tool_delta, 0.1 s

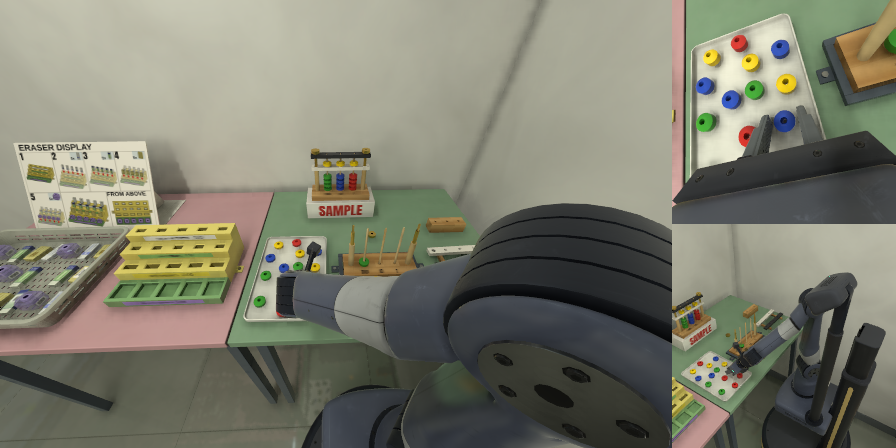R -74 517 363, -3 76 64, 100 0 4, 37. Base. Camera 539, 0 65 76, 100 0 0

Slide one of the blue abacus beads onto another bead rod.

R500499500500500500488 B500500500
